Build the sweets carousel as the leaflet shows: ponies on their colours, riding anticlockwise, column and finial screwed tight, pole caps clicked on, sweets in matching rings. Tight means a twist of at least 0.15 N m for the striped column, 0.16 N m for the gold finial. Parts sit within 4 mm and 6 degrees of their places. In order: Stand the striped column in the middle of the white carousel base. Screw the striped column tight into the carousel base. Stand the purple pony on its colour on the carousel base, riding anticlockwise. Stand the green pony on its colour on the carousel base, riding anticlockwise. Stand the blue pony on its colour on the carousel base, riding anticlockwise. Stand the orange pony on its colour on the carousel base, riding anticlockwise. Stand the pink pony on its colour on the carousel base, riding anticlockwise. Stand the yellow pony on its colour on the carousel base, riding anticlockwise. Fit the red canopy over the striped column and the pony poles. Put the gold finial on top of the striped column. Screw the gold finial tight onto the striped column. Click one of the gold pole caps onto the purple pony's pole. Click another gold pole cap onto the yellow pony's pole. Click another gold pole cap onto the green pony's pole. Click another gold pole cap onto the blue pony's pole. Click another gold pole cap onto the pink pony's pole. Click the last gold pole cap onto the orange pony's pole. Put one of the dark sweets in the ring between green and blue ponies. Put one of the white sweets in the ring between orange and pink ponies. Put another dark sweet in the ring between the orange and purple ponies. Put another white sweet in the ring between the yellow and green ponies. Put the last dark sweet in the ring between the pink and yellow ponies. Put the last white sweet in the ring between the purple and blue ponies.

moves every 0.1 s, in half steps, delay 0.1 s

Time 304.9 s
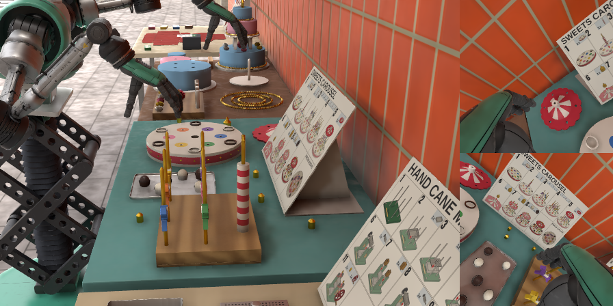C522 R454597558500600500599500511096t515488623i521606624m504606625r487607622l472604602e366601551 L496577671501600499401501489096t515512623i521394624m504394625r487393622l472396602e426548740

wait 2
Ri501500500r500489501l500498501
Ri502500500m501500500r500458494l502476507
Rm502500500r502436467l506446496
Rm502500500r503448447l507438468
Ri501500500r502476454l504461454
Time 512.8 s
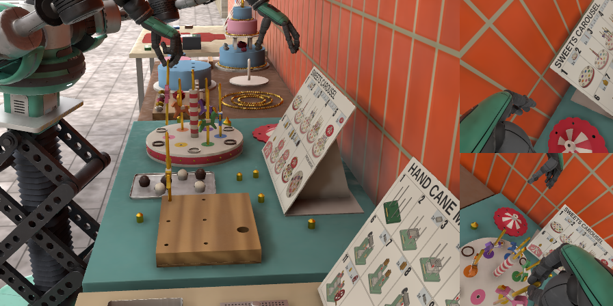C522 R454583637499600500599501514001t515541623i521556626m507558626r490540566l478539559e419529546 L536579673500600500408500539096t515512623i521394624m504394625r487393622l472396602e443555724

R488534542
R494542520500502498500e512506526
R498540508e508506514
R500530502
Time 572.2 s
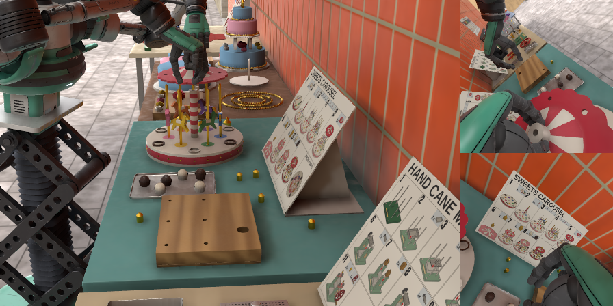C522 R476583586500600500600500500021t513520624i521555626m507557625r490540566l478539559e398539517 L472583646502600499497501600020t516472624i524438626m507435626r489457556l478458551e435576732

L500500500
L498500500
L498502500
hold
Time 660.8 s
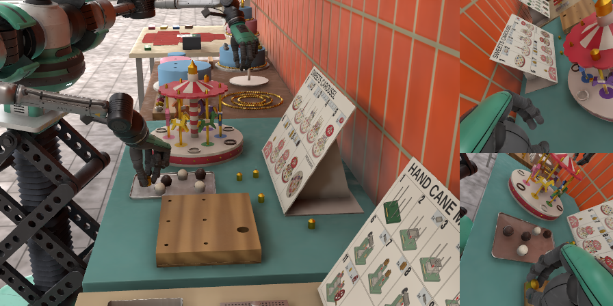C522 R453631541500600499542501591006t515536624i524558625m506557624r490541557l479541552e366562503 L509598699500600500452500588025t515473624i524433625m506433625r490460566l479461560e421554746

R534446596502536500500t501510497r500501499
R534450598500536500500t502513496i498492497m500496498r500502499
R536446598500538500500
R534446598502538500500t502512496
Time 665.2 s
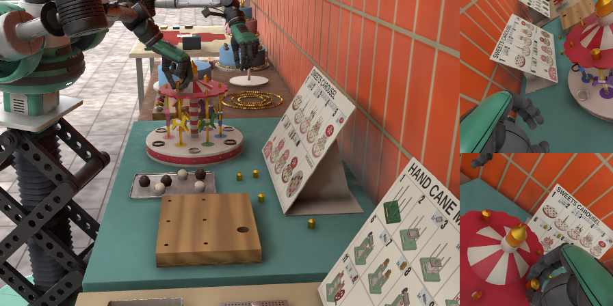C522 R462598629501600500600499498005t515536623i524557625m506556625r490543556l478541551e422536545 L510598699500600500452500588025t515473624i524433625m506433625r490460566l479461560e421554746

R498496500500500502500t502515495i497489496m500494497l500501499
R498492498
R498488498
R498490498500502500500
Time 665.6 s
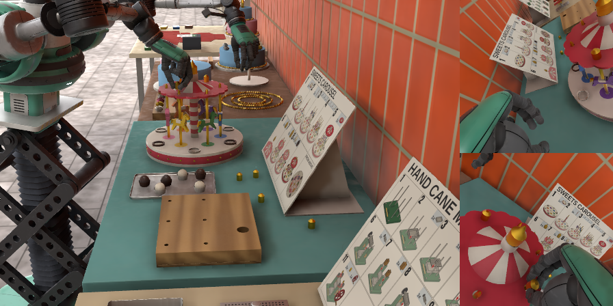C522 R462598629500600500600500498006t515536624i524557625m506556625r490543556l478542550e422536545 L510598699500600500452500588025t515473624i524433625m506433625r490460566l479461560e421554746

R498494498
hold
hold
R500496500
R500494500
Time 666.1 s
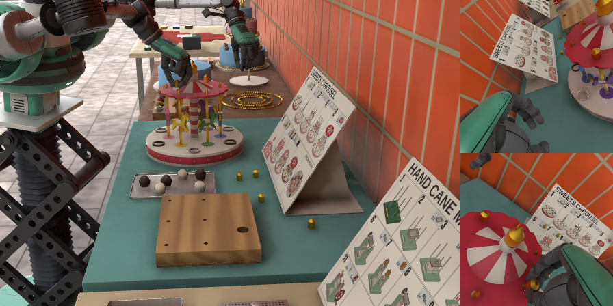C522 R462597628500600500600500497006t515536624i524557625m506556625r490543556l478542550e422536545 L510598699500600500452500588025t515473624i524433625m506433625r490460566l479461560e421554746

R502494500
hold
R500502500
R500508500
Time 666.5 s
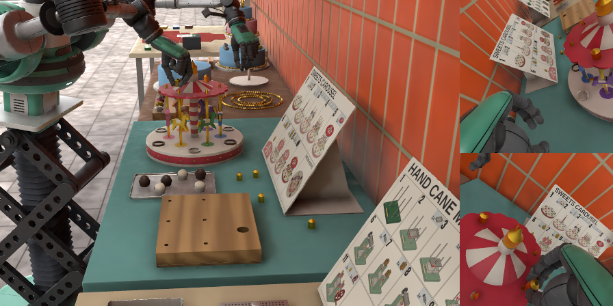C522 R462596628500600500600500497006t515536624i524557625m506556625r490543556l478542550e422536545 L510598699500600500452500588025t515473624i524433625m506433625r490460566l479461560e421554746

R498512500
R500512500
R500512500
R500512500
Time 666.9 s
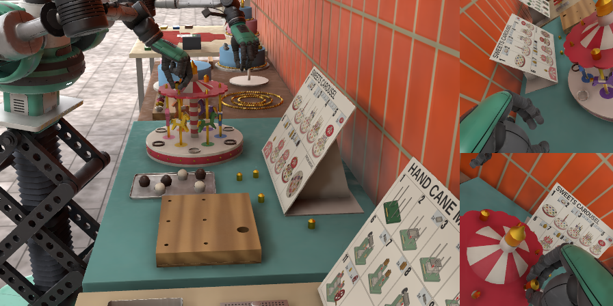C522 R462598628500600500600500497006t515536624i524557625m506556625r490543556l478542550e422536545 L510598699500600500452500588025t515473624i524433625m506433625r490460566l479461560e421554746

R498512500
R498512500
R500512500
R500512500
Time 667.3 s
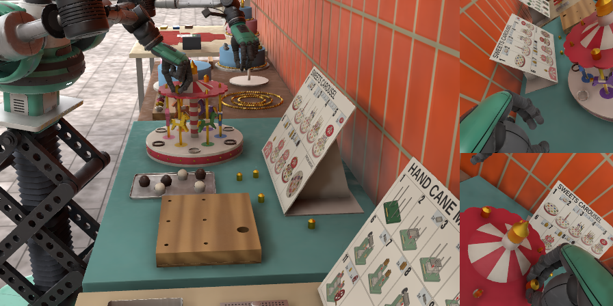C522 R462601628500600500600500497006t515536624i524557625m506556625r490543556l478542550e422538545 L510598699500600500452500588025t515473624i524433625m506433625r490460566l479461560e421554746

R500512500
R498514500t502518493i497488495m499493496l500499501
R498516498t502521492i497487495m499492496
Rt503523491i497486494m499491495
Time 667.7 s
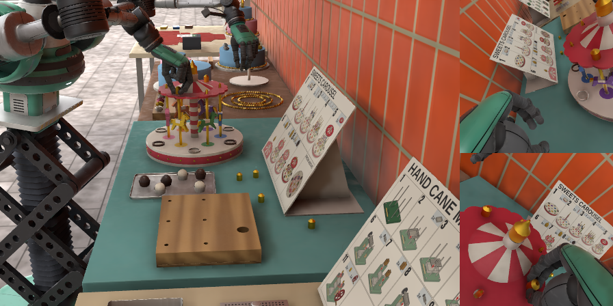C522 R462601629501600500600499497006t515536624i524557625m506556625r490543556l478542551e423538545 L509598699500600500452500588025t515473624i524433625m506433625r490460566l479461560e421554746

R502500500m500490495
R500500500
hold
hold
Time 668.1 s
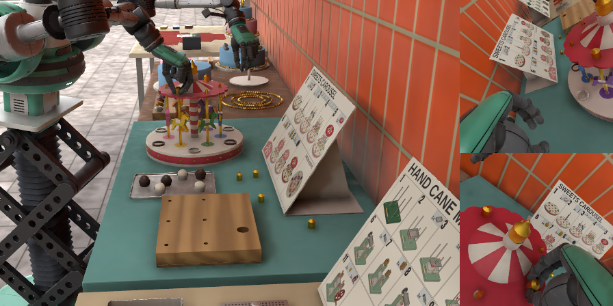C522 R462601629500600500600500497005t515536624i524557625m506556625r490543556l478542551e423539545 L510598699500600500452500588025t515473624i524433625m506433625r490460566l479461560e421554746

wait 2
Rt502517494i498489496m499492496
R500500498t501506498i499496499m500497499
Rt500499500i500501500m500501500
Rt500499500
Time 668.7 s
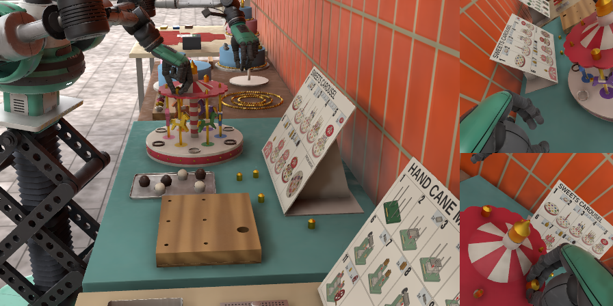C522 R462601628500600500600500497007t515535624i524557625m506556625r490543556l478542551e423539545 L510598699500600500452500588025t515473624i524433625m506433625r490460566l479461560e421554746

Rt500499500i500502500m500502500
Rt500498500i500502500m500503500
Rt500495500i500505500m500507500r500499501l500500501
Rt500488500i500512500m500514500r500498503l501498503
Rt500482500i499518500m500515500r500496505l501497504
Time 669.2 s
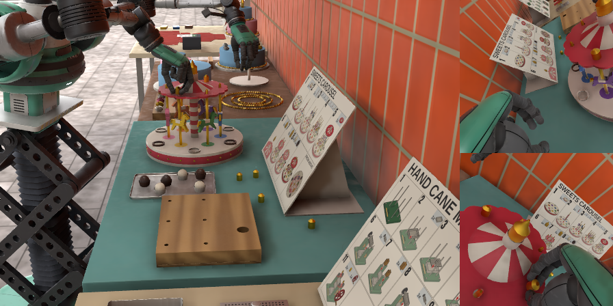C522 R462601628500600500600500497012t515533624i524560625m506560625r490543556l478542551e423539545 L510598699500600500452500588025t515473624i524433625m506433625r490460566l479461560e421554746

R498500500t500483499i499517499m500510500r500498506l501499503
Rt500487499i499513499l501500502
Rt500499500r500499503l501500502
Rt500505501i500497501r500500502l500500502
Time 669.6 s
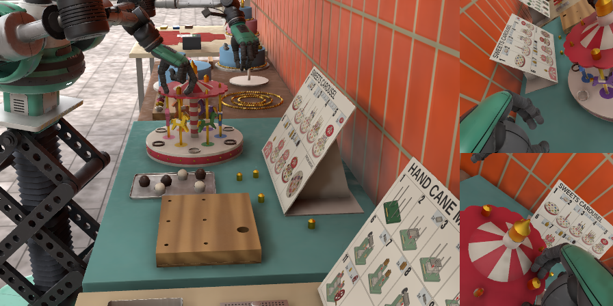C522 R462601628500600500600500497047t515514623i523579624m506574625r490540562l478540555e423539545 L510598699500600500452500588025t515473624i524433625m506433625r490460566l479461560e421554746

R500498500i501493501m500500501r500500502
R500494500r500500502l500500502
R500478500t501510499i500497500m500495499r500501501
R502460498t502523495i499492499m500489497r500501498l501500500
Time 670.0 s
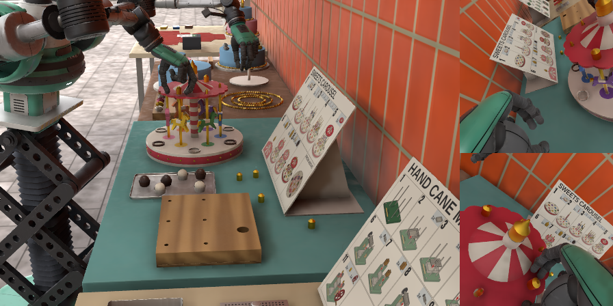C522 R462601628500600500600500497041t515519624i524575625m506574626r490540565l478539557e423538545 L510598699500600500452500588025t515473624i524433625m506433625r490460566l479461560e421554746

R518454482500508500500t500499500i500499500m500501500r500500501l500500502
R538464462500518500500
R556498444500524500500r500500502e492502484
R568534434500526500500e496514484
